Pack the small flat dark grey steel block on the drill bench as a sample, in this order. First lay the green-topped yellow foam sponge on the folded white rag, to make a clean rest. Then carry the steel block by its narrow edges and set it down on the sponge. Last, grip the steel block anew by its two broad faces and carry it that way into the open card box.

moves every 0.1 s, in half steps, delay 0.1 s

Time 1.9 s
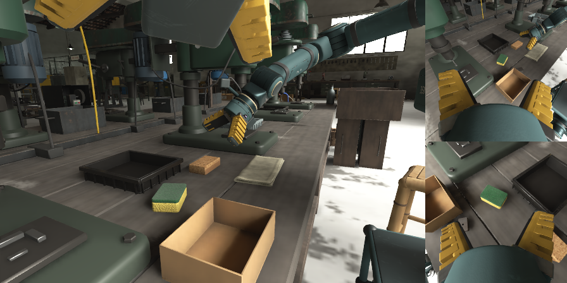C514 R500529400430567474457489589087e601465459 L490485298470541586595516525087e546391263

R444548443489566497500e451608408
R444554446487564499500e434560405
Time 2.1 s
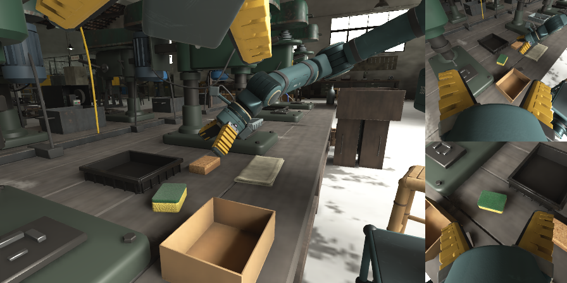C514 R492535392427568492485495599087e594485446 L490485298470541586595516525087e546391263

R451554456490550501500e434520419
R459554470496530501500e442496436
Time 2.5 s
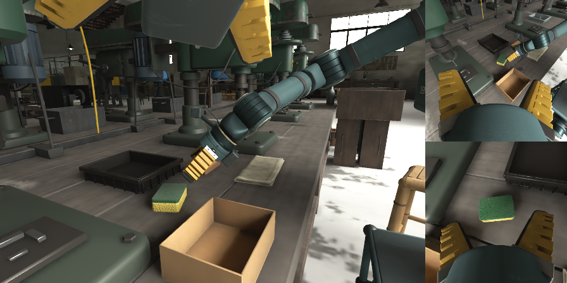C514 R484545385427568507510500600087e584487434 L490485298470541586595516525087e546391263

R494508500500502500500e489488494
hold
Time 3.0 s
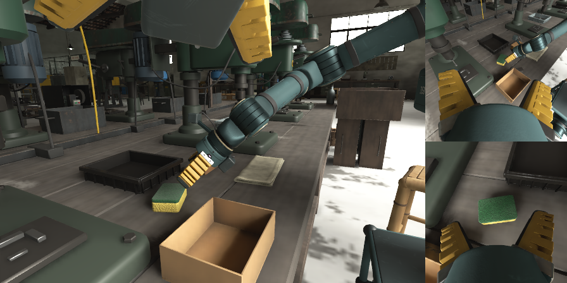C514 R483547385427567508511500599087e580485431 L490485298470541586595516525087e546391263

R484530501e480488480
R479540501e476490470
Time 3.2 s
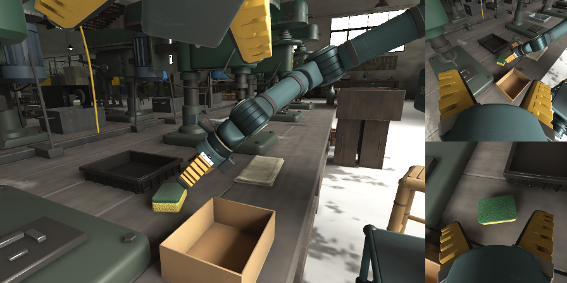C514 R482548385427567508511500599087e580485430 L490485298470541586595516525087e546391263

R479544501e478494466
R480540503e478494466
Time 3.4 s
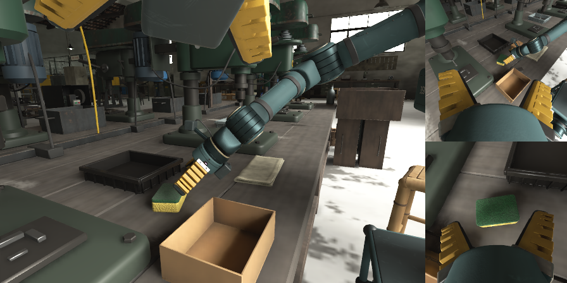C514 R479553385427567508511500599087e576483425 L490485298470541586595516525087e546391263

R480536503e482496467
R483528503e486502472
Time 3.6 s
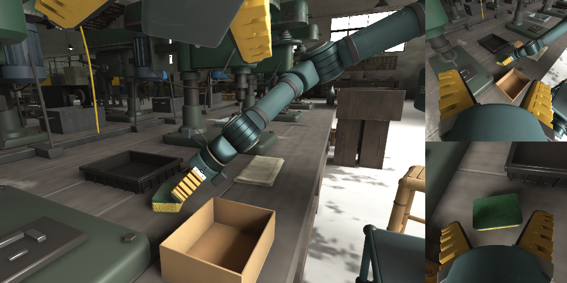C514 R477558386427567508511500599087e574483421 L490485298470541586595516525087e546391263

R490518501e493506482
R496510501e499504490
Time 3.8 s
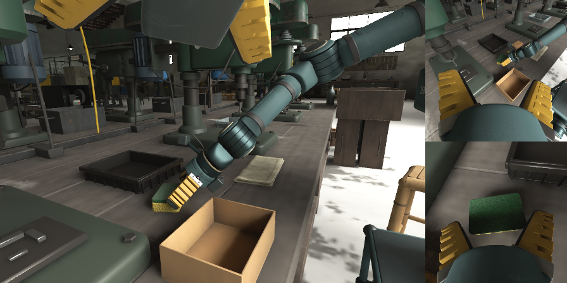C514 R475560386427567508511500599087e573483420 L490485298470541586595516525087e546391263

Re499502496
hold
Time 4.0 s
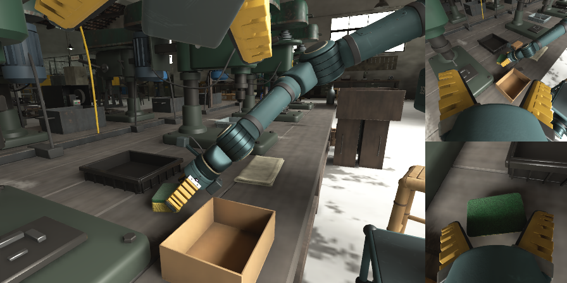C514 R475561386427567508511500599087e573484419 L490485298470541586595516525087e546391263

hold
R500500500500500500473
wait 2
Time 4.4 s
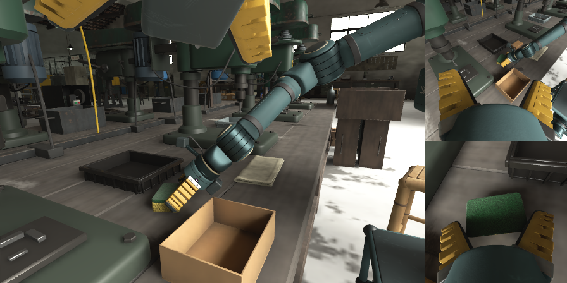C514 R475561386427567508511500599087e573484419 L490485298470541586595516525087e546391262

hold
hold
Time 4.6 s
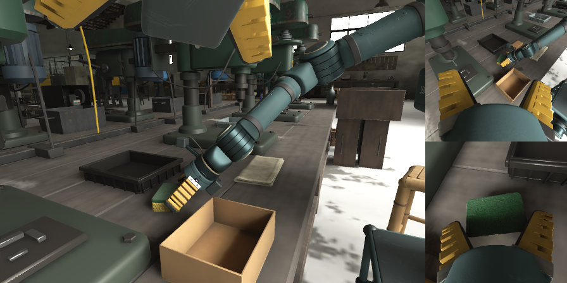C514 R475561386427567508511500599073e573484419 L490485298470541586595516525087e546391263

hold
hold
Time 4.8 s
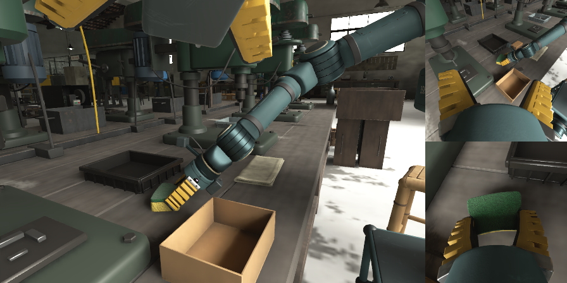C514 R475561386427567508511500599064e573484419 L490485298470541586595516525087e546391263

hold
R500502500500500500496
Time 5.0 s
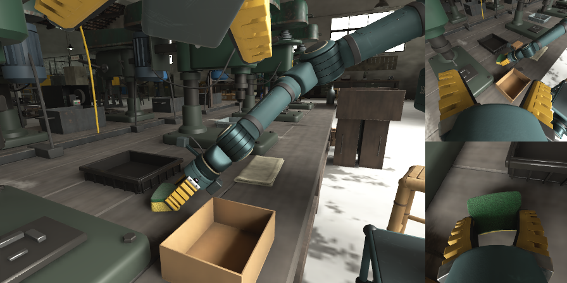C514 R475561386427567508511500599064e573484419 L490485298470541586595516525087e546391263

hold
hold
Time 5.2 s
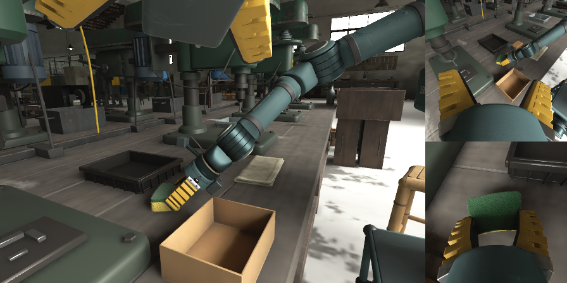C514 R475561386427567508511500599063e573484419 L490485298470541586595516525087e546391262

hold
hold
R506482506
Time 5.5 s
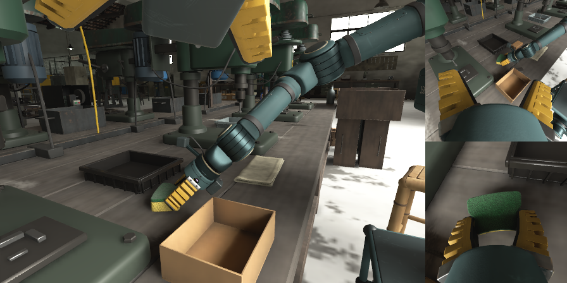C514 R475561386427567508511500599063e573484419 L490485298470541586595516525087e546391262

R517462514
R541450533500502500500
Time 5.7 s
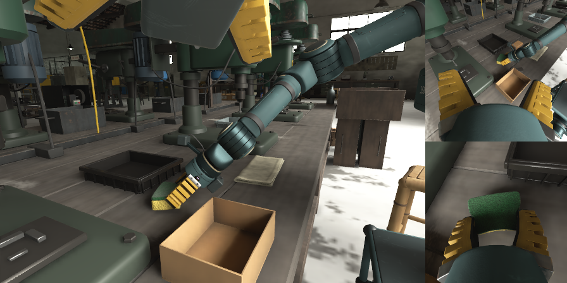C514 R476558387427567508511500599063e573483420 L490485298470541586595516525087e546391263

R566452550500506500500
R584458566500510500500
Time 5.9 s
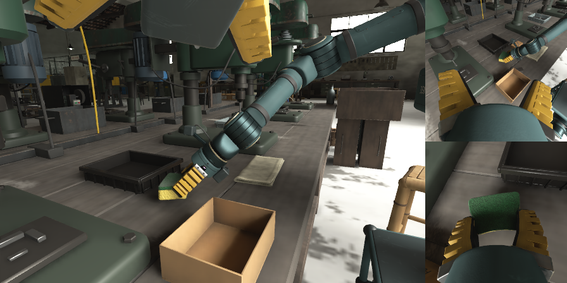C514 R483552392427567510513500599063e578478432 L490485298470541586595516525087e546391262

R592470570500514500500
R593480571500514500500
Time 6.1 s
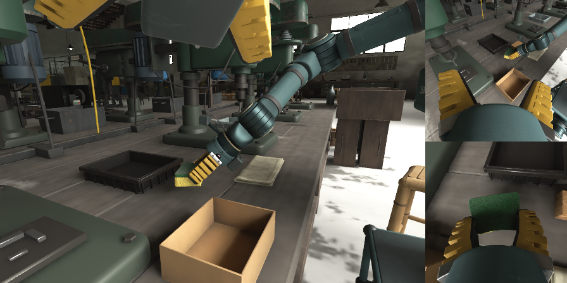C514 R493548399427567513518500598063e584475442 L490485298470541586595516525087e546391262

R597484575500514500500
R596490574500514500500
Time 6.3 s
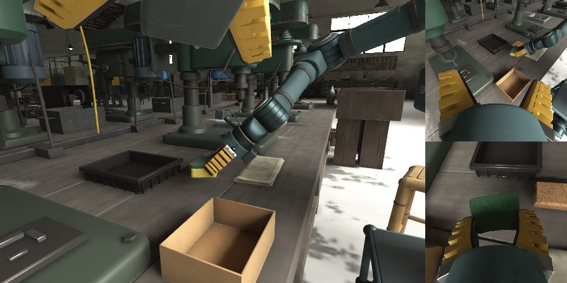C514 R501547405428567516522500598063e589475446 L490485298470541586595516525087e546391262

R596494574500516500500
R596498574500516500500
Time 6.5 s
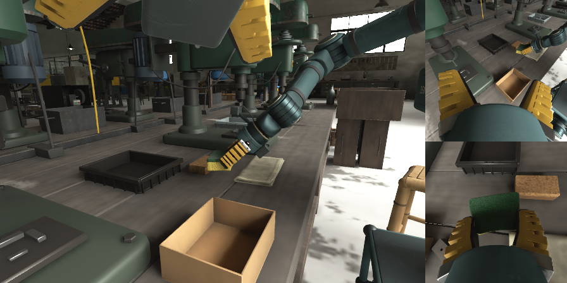C514 R514546415429567521528500596063e602473457 L490485298470541586595516525087e546391263

R597502575500514500500
R594508573500514500500
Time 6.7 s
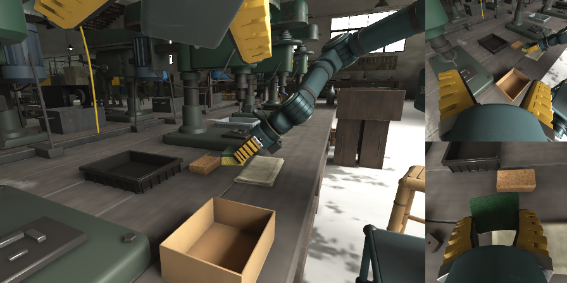C514 R522546421430567524532500595063e606472460 L490485298470541586595516525087e546391263

R592510570500516500500
R576514557500512500500
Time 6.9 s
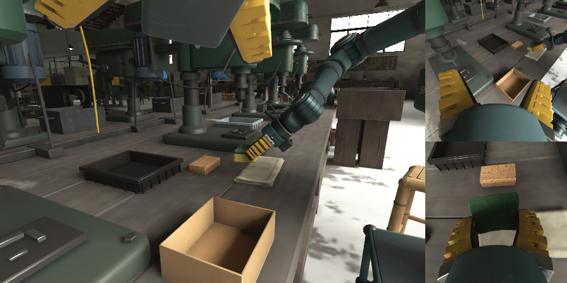C514 R534547431432567528538500592063e621472467 L490485298470541586595516525087e546391262

R555516541
R531512523500502500500
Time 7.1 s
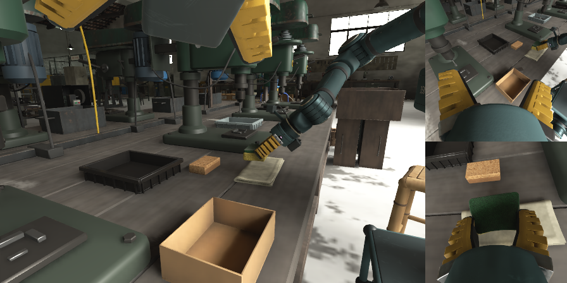C514 R540549435432567530540500592063e627472469 L490485298470541586595516525087e546391262

R513506510
R503504503
